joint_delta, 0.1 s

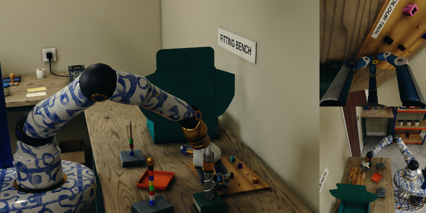R joints -125 -54 -118 105 -73 39 38, 605 -89 877, 38 2 -92, 92 6 38, 17, tips 0 -8 147, 18 10 147, -18 11 147. Torso joints 518. Base. Camera 179 -1391 1554, 18 94 -30, 98 -19 -3

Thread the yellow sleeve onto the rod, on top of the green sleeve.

R500500500501499499501501t500499499i498499500m501499500 B500500500
